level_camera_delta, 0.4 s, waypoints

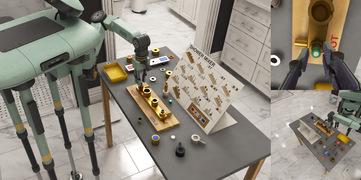R 31 928 1196, 0 100 0, -84 0 -54, 27. Base. Camera 1022, 0 64 77, 100 0 0

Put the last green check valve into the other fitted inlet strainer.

R529473467500499500500
